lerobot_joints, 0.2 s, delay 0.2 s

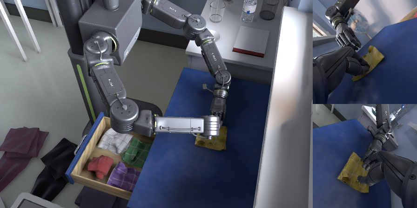R joints 81 53 -90 74 123 -69 -76, 547 -262 179, 0 0 -100, 4 100 0, 27, tips 13 20 104, 18 59 105, 3 59 105, -11 60 102, -23 62 92. L joints 71 3 -99 52 -26 32 94, 551 -172 122, 3 -47 -88, -6 88 -47, 0, tips 11 -38 104, 17 -42 105, 3 -39 106, -11 -38 103, -23 -40 92. Torso joints 566. Base. Camera 606 -992 1217, -23 60 -77, 95 32 -3
{"right_j1.pos": 81.0, "right_j2.pos": 53.0, "right_j3.pos": -90.1, "right_j4.pos": 74.5, "right_j5.pos": 122.6, "right_j6.pos": -69.0, "right_j7.pos": -75.7, "right_grip.pos": 33, "right_thumb_x.pos": 12.9, "right_thumb_y.pos": 20.2, "right_thumb_z.pos": 103.9, "right_index_x.pos": 17.7, "right_index_y.pos": 59.4, "right_index_z.pos": 105.1, "right_middle_x.pos": 3.2, "right_middle_y.pos": 59.1, "right_middle_z.pos": 105.0, "right_ring_x.pos": -10.6, "right_ring_y.pos": 60.0, "right_ring_z.pos": 102.3, "right_little_x.pos": -23.1, "right_little_y.pos": 62.0, "right_little_z.pos": 92.0, "left_j1.pos": 71.2, "left_j2.pos": 3.0, "left_j3.pos": -98.6, "left_j4.pos": 52.4, "left_j5.pos": -26.4, "left_j6.pos": 31.7, "left_j7.pos": 93.9, "left_grip.pos": 0, "left_thumb_x.pos": 10.9, "left_thumb_y.pos": -38.3, "left_thumb_z.pos": 103.6, "left_index_x.pos": 16.6, "left_index_y.pos": -42.0, "left_index_z.pos": 105.4, "left_middle_x.pos": 2.9, "left_middle_y.pos": -39.2, "left_middle_z.pos": 105.5, "left_ring_x.pos": -10.7, "left_ring_y.pos": -38.3, "left_ring_z.pos": 102.6, "left_little_x.pos": -23.4, "left_little_y.pos": -39.6, "left_little_z.pos": 92.0, "t1.pos": 565.7, "forward.pos": 0.0, "left.pos": 0.0, "turn_left.pos": 0.0}

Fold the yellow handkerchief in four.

{"right_j1.pos": 80.7, "right_j2.pos": 51.9, "right_j3.pos": -90.0, "right_j4.pos": 74.1, "right_j5.pos": 122.5, "right_j6.pos": -69.1, "right_j7.pos": -76.2, "right_grip.pos": 37, "right_thumb_x.pos": 12.9, "right_thumb_y.pos": 18.2, "right_thumb_z.pos": 103.9, "right_index_x.pos": 17.7, "right_index_y.pos": 60.4, "right_index_z.pos": 105.0, "right_middle_x.pos": 3.2, "right_middle_y.pos": 61.1, "right_middle_z.pos": 105.0, "right_ring_x.pos": -10.6, "right_ring_y.pos": 60.7, "right_ring_z.pos": 102.4, "right_little_x.pos": -23.1, "right_little_y.pos": 63.0, "right_little_z.pos": 92.0, "left_j1.pos": 76.8, "left_j2.pos": 7.0, "left_j3.pos": -100.9, "left_j4.pos": 58.9, "left_j5.pos": -26.7, "left_j6.pos": 32.7, "left_j7.pos": 98.3, "left_grip.pos": 6, "left_thumb_x.pos": 13.0, "left_thumb_y.pos": -25.7, "left_thumb_z.pos": 104.1, "left_index_x.pos": 17.6, "left_index_y.pos": -53.7, "left_index_z.pos": 106.5, "left_middle_x.pos": 2.9, "left_middle_y.pos": -53.8, "left_middle_z.pos": 105.9, "left_ring_x.pos": -11.2, "left_ring_y.pos": -54.1, "left_ring_z.pos": 103.1, "left_little_x.pos": -25.0, "left_little_y.pos": -57.8, "left_little_z.pos": 93.0, "t1.pos": 565.7, "forward.pos": -0.2, "left.pos": -0.1, "turn_left.pos": 0.0}
